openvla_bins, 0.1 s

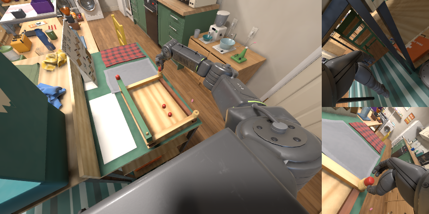R -6 -271 771, -2 54 84, -46 -75 47, 35, tips 13 16 104, 20 63 105, 5 63 106, -8 34 56, -18 32 50. L -324 521 513, 0 56 83, 47 73 -50, 81, tips 13 10 103, 18 -89 104, 3 -90 105, -11 -90 102, -24 -88 86. Base. Camera 1437, 0 -56 -83

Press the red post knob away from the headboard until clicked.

128 129 129 128 128 128 111 128 128 128 128 128 128 128 128 128 128 128 128 128 128 128 128 128 128 128 128 128 255 128 128 128 128 128 128 128 128 128 128 128 128 128 128 128 128 128 128
